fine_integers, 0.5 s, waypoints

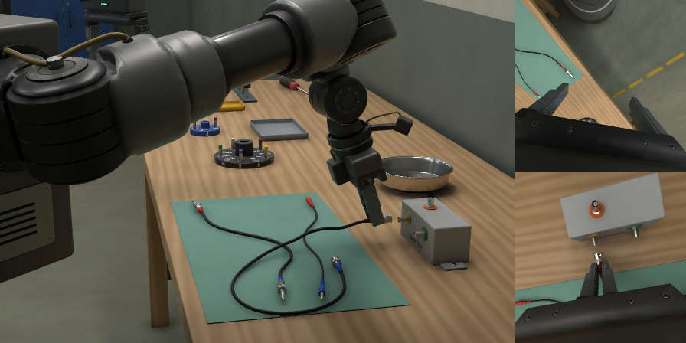R 675 -250 48, 25 -21 -95, -64 -77 0, 8. L 572 221 257, 0 0 -100, 0 100 0, 110. Camera -447 -901 510, 75 60 -29, 62 -78 0
67451,-25032,4783,28172,-10126,4634,821,57206,22082,25745,9,31413,2,11000

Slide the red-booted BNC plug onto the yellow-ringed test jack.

67810,-25313,4678,28184,-10075,4655,0,57153,22059,25671,19,31427,19,11000
